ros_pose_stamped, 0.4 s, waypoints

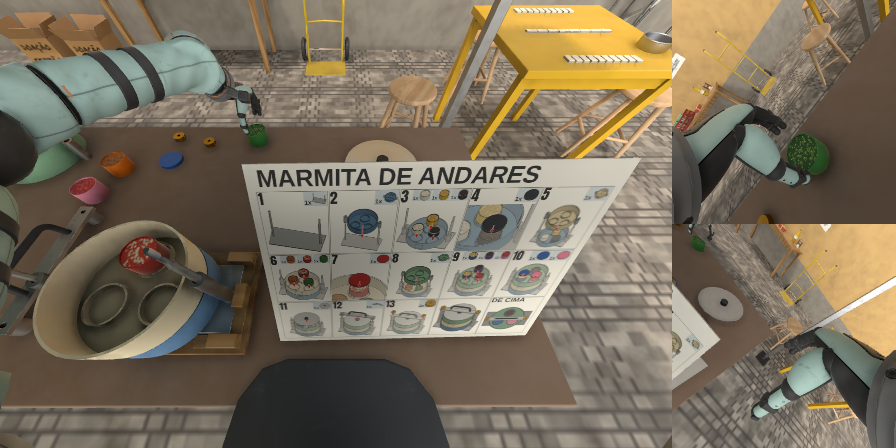R 400 -411 337, -1 0 -100, 99 17 -1, 81, tips 13 -10 103, 18 89 104, 3 90 105. L 749 219 65, 0 0 -100, -99 17 0, 67, tips 13 0 104, 17 -79 105, 3 -79 105. Base. Head 0 43. Camera 221 -1 435, 50 0 -86, 0 -100 0
right_pose: {position: {x: 0.3997, y: -0.4106, z: 0.3373}, orientation: {x: -0.646, y: -0.764, z: 0.002, w: 0.003}}
right_gripper: {position: 0.0806}
right_thumb: {thumb_x: 0.0127, thumb_y: -0.0105, thumb_z: 0.1033}
right_index: {index_x: 0.0178, index_y: 0.0891, index_z: 0.1042}
right_middle: {middle_x: 0.0034, middle_y: 0.0897, middle_z: 0.1052}
left_pose: {position: {x: 0.7495, y: 0.2188, z: 0.0653}, orientation: {x: -0.643, y: 0.766, z: -0.001, w: 0.002}}
left_gripper: {position: 0.0670}
left_thumb: {thumb_x: 0.0125, thumb_y: 0.0004, thumb_z: 0.1042}
left_index: {index_x: 0.0174, index_y: -0.0791, index_z: 0.1053}
left_middle: {middle_x: 0.0030, middle_y: -0.0793, middle_z: 0.1052}
base: {forward: 0.0000, left: 0.0000, turn_left: 0.000}
head: {pan: 0.000, tilt: 0.750}

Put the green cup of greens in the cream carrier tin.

right_pose: {position: {x: 0.3996, y: -0.4106, z: 0.3374}, orientation: {x: -0.646, y: -0.764, z: 0.002, w: 0.003}}
right_thumb: {thumb_x: 0.0126, thumb_y: -0.0103, thumb_z: 0.1033}
right_index: {index_x: 0.0178, index_y: 0.0890, index_z: 0.1043}
right_middle: {middle_x: 0.0034, middle_y: 0.0896, middle_z: 0.1053}
left_pose: {position: {x: 0.7506, y: 0.2189, z: 0.0261}, orientation: {x: -0.643, y: 0.766, z: -0.001, w: 0.002}}
left_gripper: {position: 0.0637}
left_thumb: {thumb_x: 0.0125, thumb_y: -0.0010, thumb_z: 0.1042}
left_index: {index_x: 0.0174, index_y: -0.0781, index_z: 0.1053}
left_middle: {middle_x: 0.0030, middle_y: -0.0775, middle_z: 0.1052}
base: {forward: 0.0000, left: -0.0002, turn_left: 0.000}
